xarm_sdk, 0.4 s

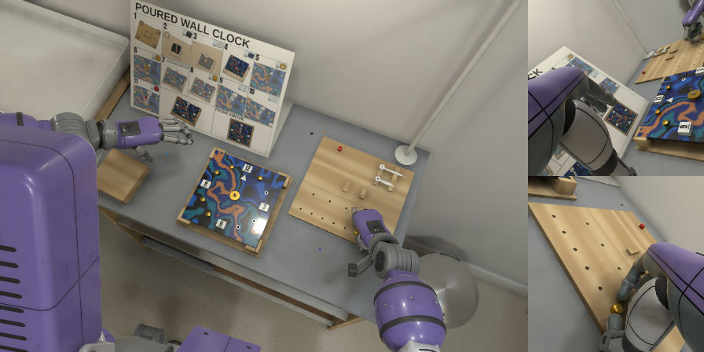R 483 -387 5, 6 3 -100, 91 40 7, 10, tips 17 29 106, 17 66 108, 6 43 74, -10 40 66. L 512 100 139, 21 -31 -93, -53 76 -37, 96, tips 15 9 124, 21 -102 125, 4 -102 125, -12 -103 122. Base. Camera 152 -238 1033, 37 11 -92, 28 -96 0
right.set_servo_cartesian([483.2, -386.8, 4.6, 175.9, -0.1, 113.9])
right.set_gripper_position(92)
right.move_thumb(17.3, 29.1, 106.2)
right.move_index(17.4, 65.7, 108.3)
right.move_middle(6.4, 43.2, 73.7)
right.move_ring(-9.5, 40.2, 65.9)
left.set_servo_cartesian([511.5, 99.7, 139.0, -158.0, 0.1, -145.2])
left.set_gripper_position(850)
left.move_thumb(15.2, 8.7, 124.0)
left.move_index(21.4, -102.3, 125.4)
left.move_middle(4.1, -102.2, 125.5)
left.move_ring(-12.5, -102.9, 121.6)
base.move(0.0, 0.0, 0.0)

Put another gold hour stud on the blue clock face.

right.set_servo_cartesian([483.3, -386.8, 3.8, 175.9, -0.1, 113.9])
right.set_gripper_position(17)
right.move_thumb(17.8, 33.1, 106.2)
right.move_index(18.9, 56.1, 107.4)
right.move_middle(6.4, 43.9, 73.1)
right.move_ring(-9.5, 40.2, 66.0)
left.set_servo_cartesian([511.7, 99.6, 139.0, -158.0, 0.1, -145.2])
left.move_thumb(15.2, 8.4, 124.4)
left.move_index(21.4, -102.2, 125.6)
left.move_middle(4.1, -101.9, 125.5)
left.move_ring(-12.5, -102.6, 121.6)
base.move(0.3, 0.1, 0.0)
